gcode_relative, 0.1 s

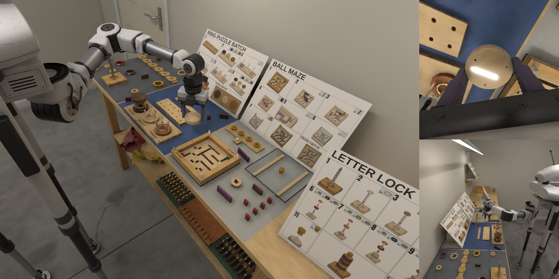R 678 -114 80, 0 0 -100, 59 -81 0, 69. Base. Camera 181 -800 696, 49 57 -66, 78 -63 4

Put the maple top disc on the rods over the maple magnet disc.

G91 G1 X-10.8 Y15.0 Z14.3 A-0.1 B-0.1 C-0.8 S57.7
